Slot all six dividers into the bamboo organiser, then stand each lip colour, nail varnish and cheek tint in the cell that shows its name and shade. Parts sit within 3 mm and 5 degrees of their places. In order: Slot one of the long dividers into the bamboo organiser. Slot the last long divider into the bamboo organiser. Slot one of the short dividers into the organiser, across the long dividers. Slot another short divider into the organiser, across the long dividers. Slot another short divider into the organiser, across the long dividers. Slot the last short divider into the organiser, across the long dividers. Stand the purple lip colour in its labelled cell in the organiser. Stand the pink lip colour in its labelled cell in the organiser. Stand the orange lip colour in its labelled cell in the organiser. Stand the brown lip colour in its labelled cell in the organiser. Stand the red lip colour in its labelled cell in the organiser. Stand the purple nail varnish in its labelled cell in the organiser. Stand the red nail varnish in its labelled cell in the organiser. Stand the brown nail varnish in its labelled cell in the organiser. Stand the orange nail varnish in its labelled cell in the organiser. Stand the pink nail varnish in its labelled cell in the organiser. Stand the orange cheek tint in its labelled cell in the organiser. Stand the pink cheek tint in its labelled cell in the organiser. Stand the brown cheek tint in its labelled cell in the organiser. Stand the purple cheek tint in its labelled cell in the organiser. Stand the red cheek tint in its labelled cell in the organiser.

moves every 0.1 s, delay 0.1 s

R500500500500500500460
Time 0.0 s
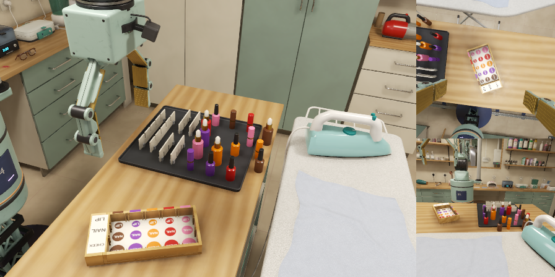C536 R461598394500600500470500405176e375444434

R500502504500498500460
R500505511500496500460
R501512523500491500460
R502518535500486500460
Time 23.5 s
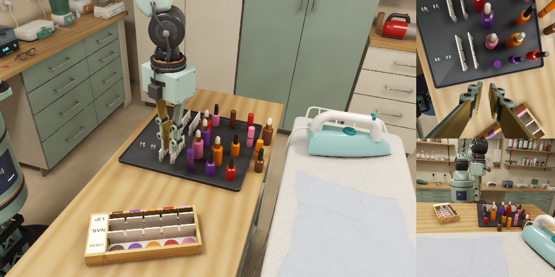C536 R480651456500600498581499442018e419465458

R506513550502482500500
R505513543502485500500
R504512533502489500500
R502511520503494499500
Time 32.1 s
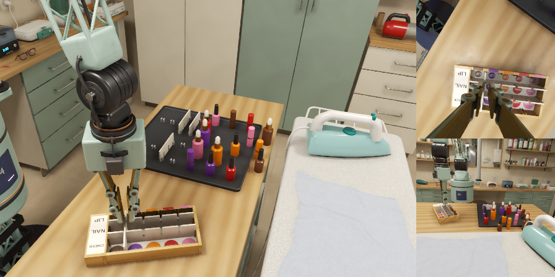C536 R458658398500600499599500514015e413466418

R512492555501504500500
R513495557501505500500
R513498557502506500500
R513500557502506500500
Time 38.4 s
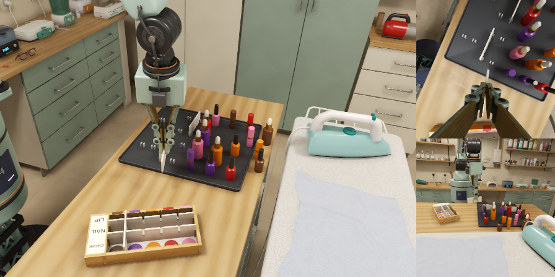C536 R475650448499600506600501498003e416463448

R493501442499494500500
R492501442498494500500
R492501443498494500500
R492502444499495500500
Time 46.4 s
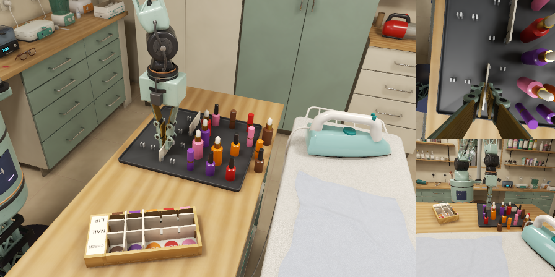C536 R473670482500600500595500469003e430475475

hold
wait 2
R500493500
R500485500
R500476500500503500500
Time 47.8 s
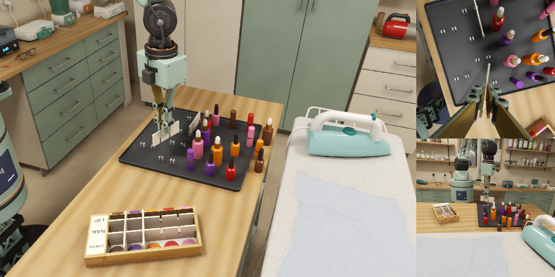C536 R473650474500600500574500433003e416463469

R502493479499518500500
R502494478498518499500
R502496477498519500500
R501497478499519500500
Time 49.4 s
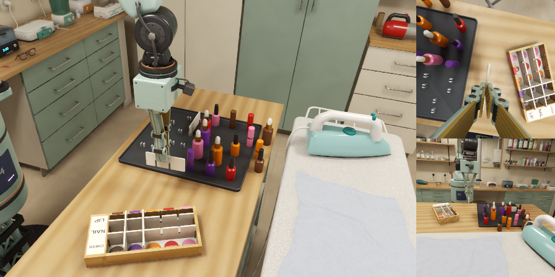C536 R475647438501600497475498403002e414462447

R502501477498519499500
R502501477499519499500
R502502478499519499500
R501502478499519499500
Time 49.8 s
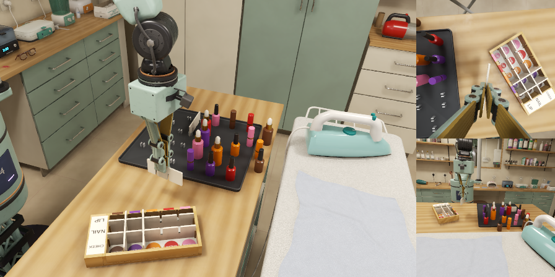C536 R476648427501600496446497416002e415463442

R501502478499518499500
R501501478499518499500
R502501477498519498500
R502502478498519499500
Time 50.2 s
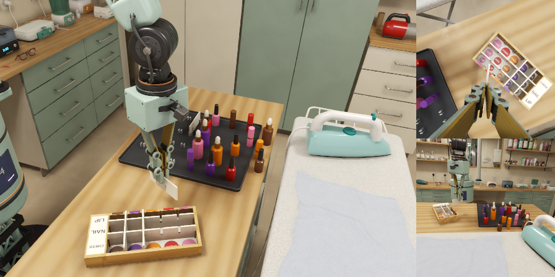C536 R477648419501600496427498431002e415464437

R502502478499519499500
R502502477499518499500
R501502477499518498500
R501502478498518498500
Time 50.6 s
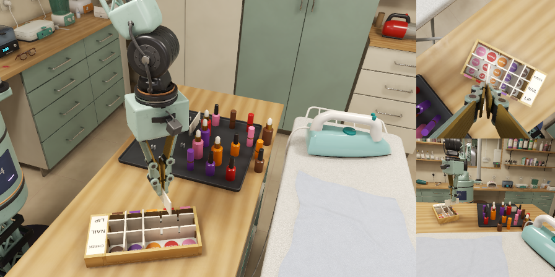C536 R477649409501600495411498455002e416465431

R502503479498518498500
R502503482499515499500
R501504485499511499500
R500506489499506500500
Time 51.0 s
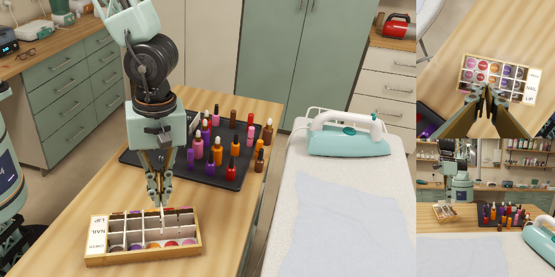C536 R478651400501600494402500480002e416467426

R500507494499502500500
R501505498
R500501500
hold
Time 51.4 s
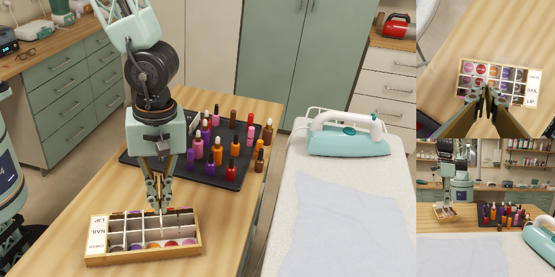C536 R478653397501600493401500484002e418469424

hold
R500503499
R500507499500501500500
R500511499
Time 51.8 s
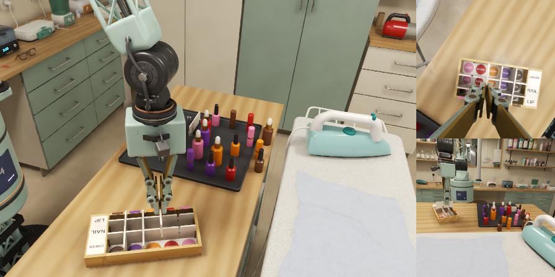C536 R478654397501600492401500484002e418469424

R500514500
R500515500
R500514500
R500508501
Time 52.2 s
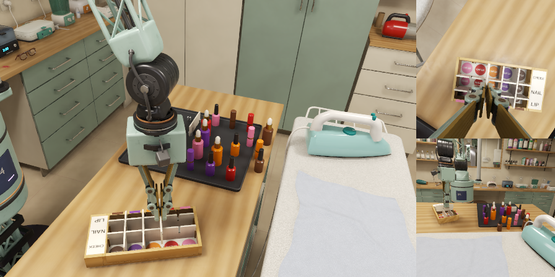C536 R478660397501600493401500485002e422472423

R500504502
R500503500504500501500
R500506498508500501500
R501511497
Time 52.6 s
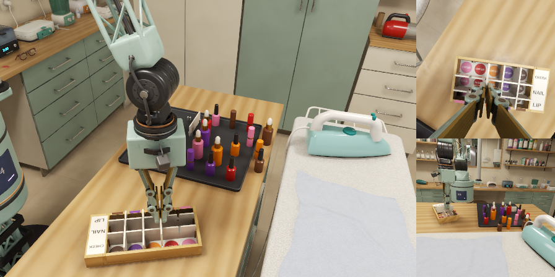C536 R478662397500600495401500485002e424474422

R500513499504500500500
R500512500
R500510500
R500506500
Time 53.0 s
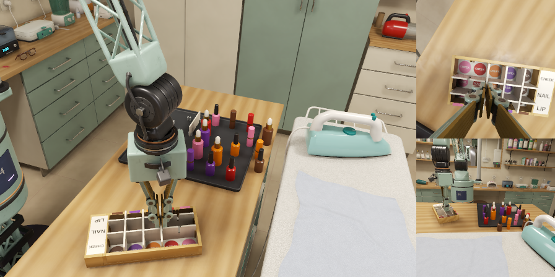C536 R478667397500600501401500485002e427478417

hold
R500501500
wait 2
R500500500500500500510
R500500500500500500508
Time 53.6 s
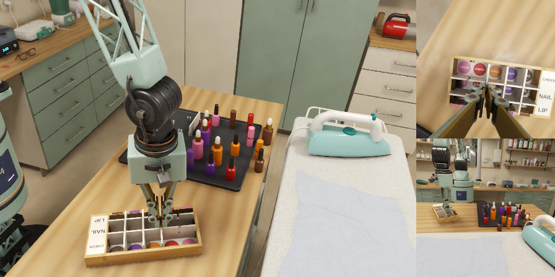C536 R478668397500600500401500484002e428479416

hold
hold
hold
hold
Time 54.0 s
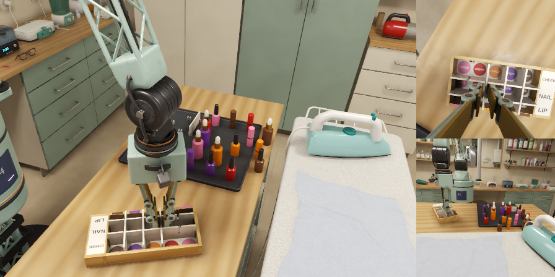C536 R478668397500600500401500484014e428479416

hold
hold
hold
hold
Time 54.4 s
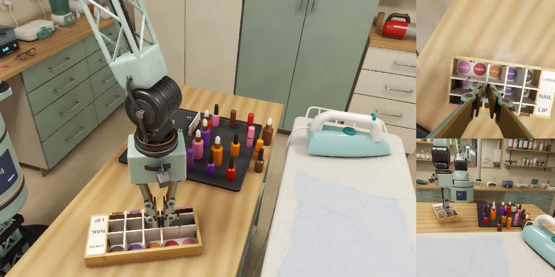C536 R478668397500600500401500484014e428479416

hold
R500493500
R500484500
R501470503500501500500
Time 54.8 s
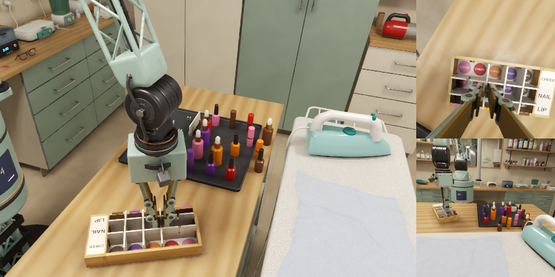C536 R478666397500600500401500484014e427478417

R501461509500502500504
R503459523500503500500
R504464536500504500500
R506474547500505501500
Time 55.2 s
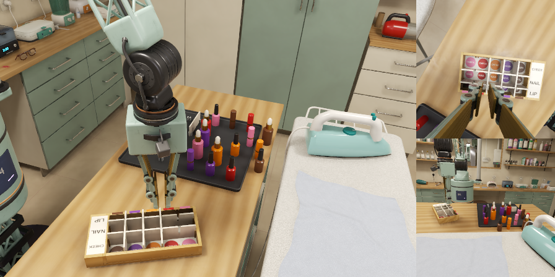C536 R479652401501600500401501487015e418469423

R507483553501505501500
R508491556501505501500
R507497556501506501500
R507500556501506500500
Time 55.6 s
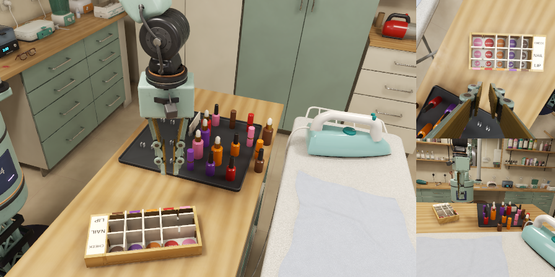C536 R482644425500600499400500496018e415463438

R507503556502507500500
R506505557502507500500
R507506557502507500500
R507507557502507500500
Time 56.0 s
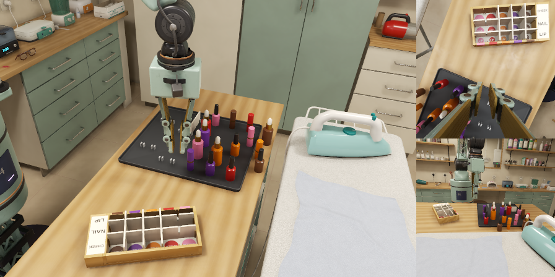C536 R485645449500600498400500506018e417463452

R507507556502507500500
R507508556502506500500
R507507556502506500500
R507508556503506499500
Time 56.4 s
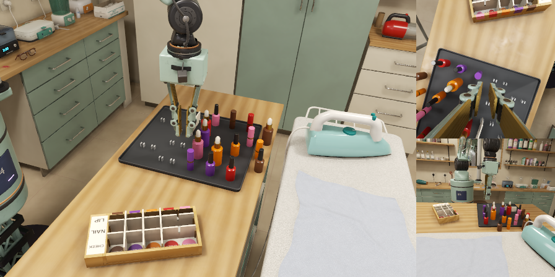C536 R489647472500600498401500516018e420466466

R507509556503506499500
R507509556502506500500
R507510556502506500500
R507512555502505500500
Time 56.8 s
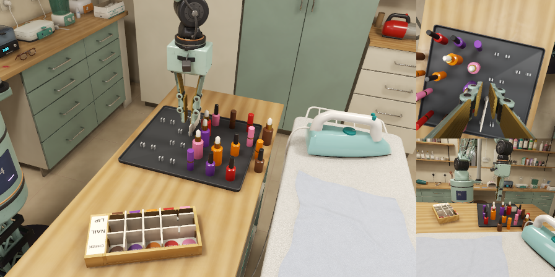C536 R491650493500600498403500523018e423470479

R507514551502504499500
R506515544502503499500
R504516534
R502515520502501500500
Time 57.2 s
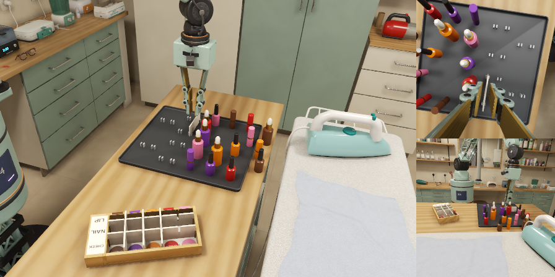C536 R494655514500600498404500530018e427476493

R501513508
R501507501
hold
hold
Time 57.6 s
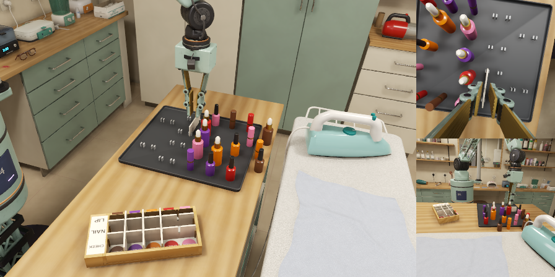C536 R495660519500600499405500531018e430480497

hold
R500504500
R500509500
R500516500
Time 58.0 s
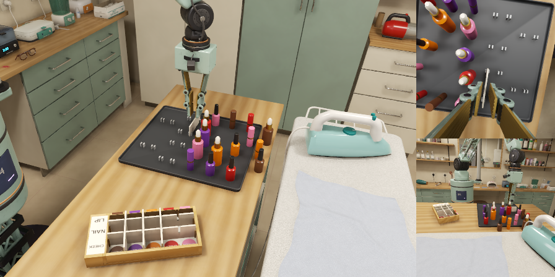C536 R495661519500600500405500530018e430480496

R500519500
R500517501
R500512500
R500507500
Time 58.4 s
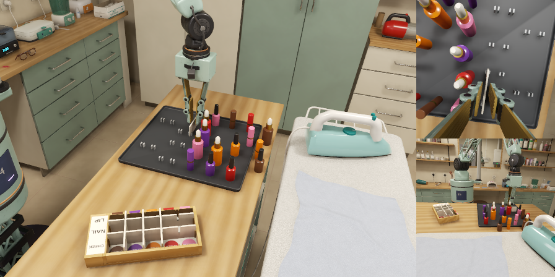C536 R495668519500600500405500530018e434484498

R500504500
hold
hold
hold
R500499500500500500482
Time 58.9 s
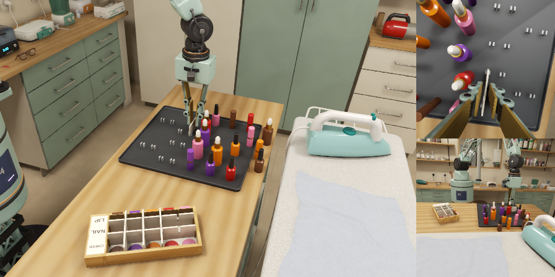C536 R495670519500600500405500530018e435486498

hold
R500500500
hold
hold
hold
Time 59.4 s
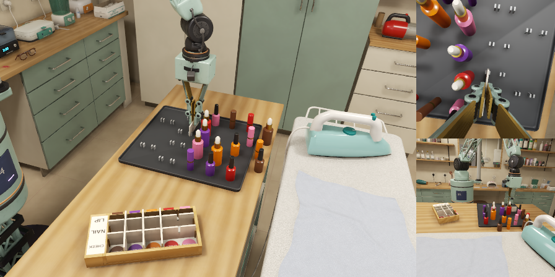C536 R495670519500600500405500530003e435485498

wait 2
R500493500
R500484500500499500500
R500474499500496500500
R500471499500492500500
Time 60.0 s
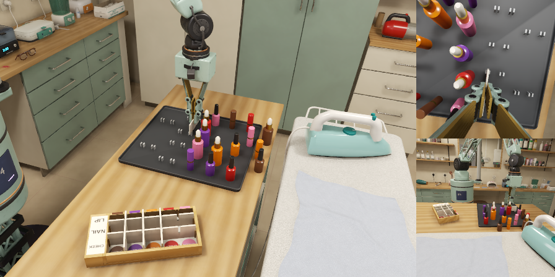C536 R495666519500600500405500530002e433483497

R500471497500487500500
R500474495500483501500
R500477492500481501500
R500478490501481501500
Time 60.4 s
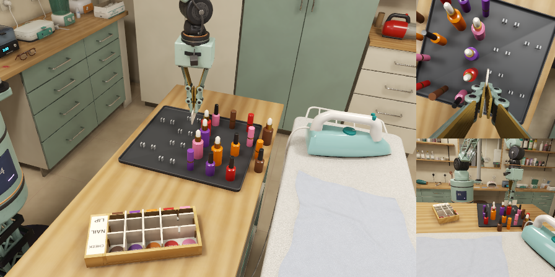C536 R495654518501600500401501512002e427476494

R500479487501481500500
R500481484500481500500
R499484481500480500500
R498486479500481501500
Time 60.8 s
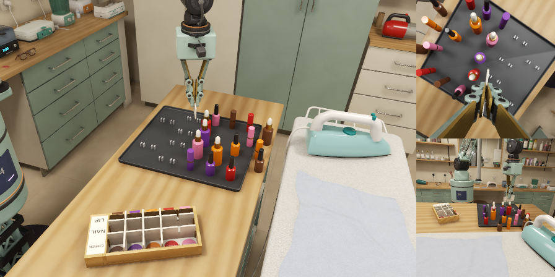C536 R495647514501600501401501487002e422471489

R499489477500481501500
R500490477500481500500
R499492476499481500500
R499494476499481500500
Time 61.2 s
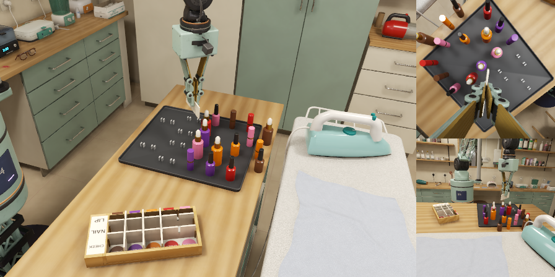C536 R494640503500600503410501456002e419467482

R499496476500481500500
R499497475500481500500
R499498475500481500500
R499499475499481500500
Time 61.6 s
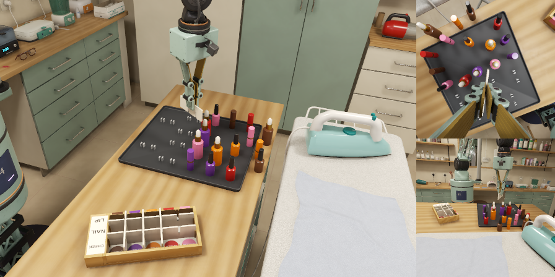C536 R494638493500600503426502433002e418465476

R499499475499481499500
R499500475500480499500
R499501474500480500500
R499502475500481500500
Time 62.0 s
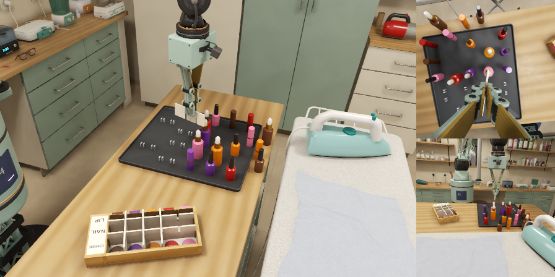C536 R493638483500600503448503414002e417464470

R499503475499482500500
R499503475499481499500
R499503475500481499500
R498503475500481499500
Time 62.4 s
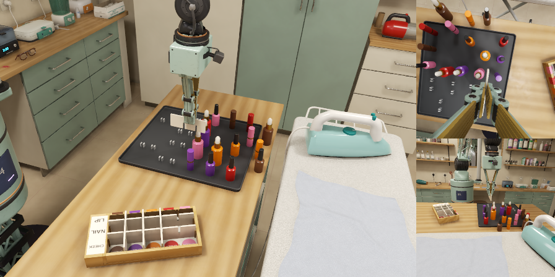C536 R493639473499600504471504404002e418464464

R499503475500481499500
R499504475500481500500
R499503475499481500500
R499504475499480499500
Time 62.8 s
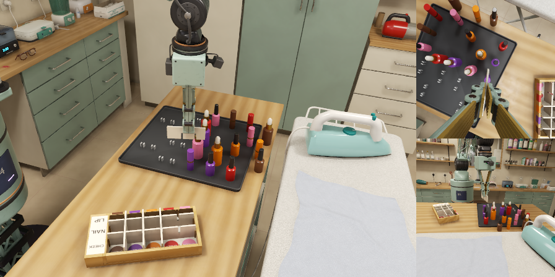C536 R492640461499600505503505400002e418464457

R499503475500480499500
R499503475500481499500
R499503475500481499500
R499503476500481499500
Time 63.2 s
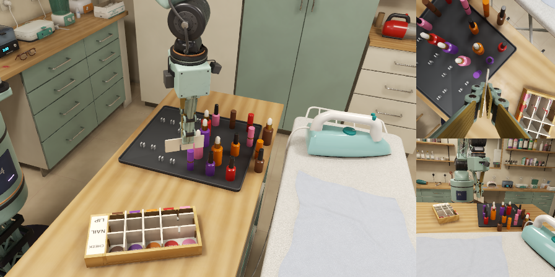C536 R492642452499600506528506404002e419465451

R499504475500481499500
R499504475499481499500
R499504475499481499500
R499504475500481499500
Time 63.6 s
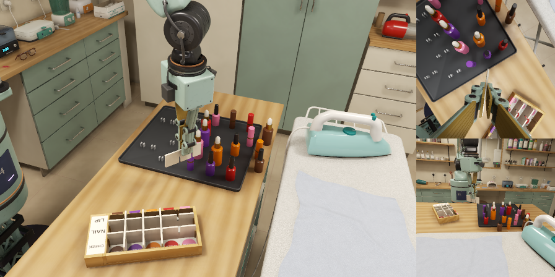C536 R491643440499600506557506418002e420466445

R499504475500481499500
R499503475500481499500
R499503475500481499500
R499504475500481499500
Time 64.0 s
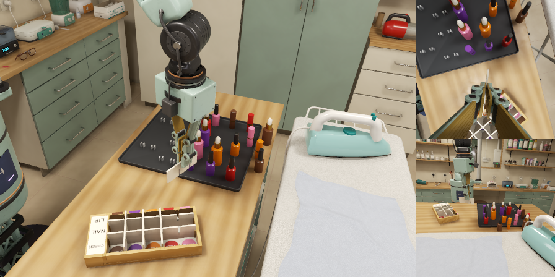C536 R491645429499600507578505438002e421467438

R499505476500481498500
R499504476499481498500
R499503475499481498500
R499504475500481499500
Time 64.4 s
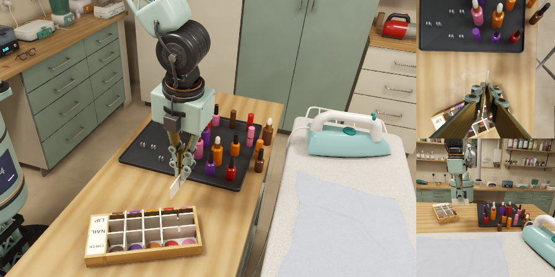C536 R490647419499600508593504462002e421469431

R499505475500481499500
R499505475500481499500
R499505475500481499500
R499505476500482498500
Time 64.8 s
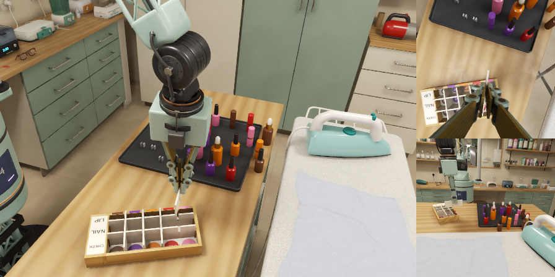C536 R490649408498600508599502490002e422471425

R499505480500485498500
R499504484499488499500
R499506488
R500508493499498500500
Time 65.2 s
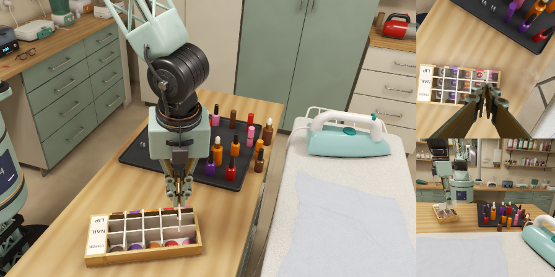C536 R489650400499600509599500511002e423473419

R500506497
hold
hold
hold
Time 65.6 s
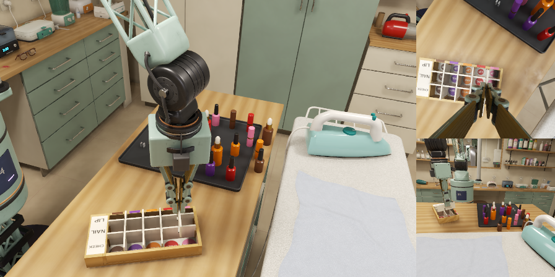C536 R489653398498600508599500515002e424475418

R500503501
R500506501500499500500
R500511500
R500514500
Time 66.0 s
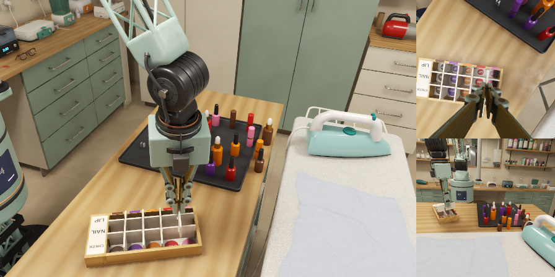C536 R489654398499600508599500516002e424475418

R500515500
R500513500
R501508498
R501504498
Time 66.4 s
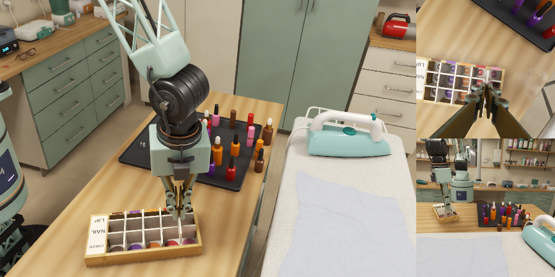C536 R489660398498600508599500516002e428479416

R500504500496500499500
R499507502492500498500
R500511503493500499500
R500513502
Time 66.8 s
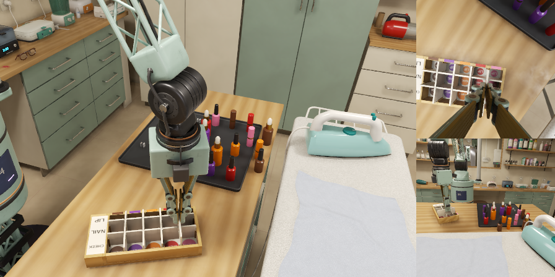C536 R489662398500600503599500516002e429479418

R500512500
R500510500
R500506500500500499500
R500503500
